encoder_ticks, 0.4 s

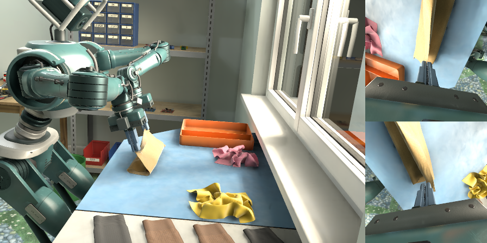R joints 99 47 -103 143 70 -84 17, 330 -145 829, 32 0 -95, 94 -14 32, 1. L joints 102 26 -103 137 73 -85 19, 324 65 835, 35 0 -94, -94 7 -34, 2. Torso joints 267. Base. Camera 541 -1229 1242, -6 96 -28, 100 7 6
3172,2580,877,3677,2842,1096,2237,1,3204,2345,881,3608,2874,1085,2262,2,267,0,0,2048

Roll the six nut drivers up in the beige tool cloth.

3189,2579,882,3573,2929,1129,2125,0,3210,2374,914,3490,2978,1108,2105,1,266,0,0,2048
